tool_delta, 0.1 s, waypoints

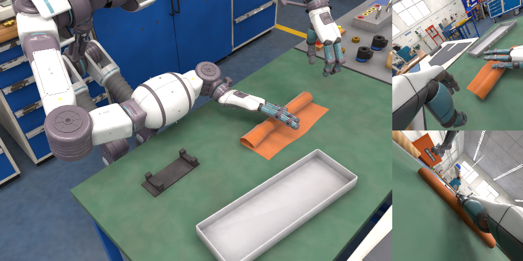R 146 771 827, 30 83 -47, 72 -52 -46, 34, tips 72 129 91, 37 178 120, 6 189 126. L 346 640 1003, 2 100 -5, -38 5 92, 62, tips 21 -17 153, 30 -99 154, 6 -99 155. Camera 744, -5 66 75, 100 7 0

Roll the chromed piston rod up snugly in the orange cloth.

R496518516501499500502t502498502i500500500m499500500 L499500501500500500501t500500500i500500500m500500500
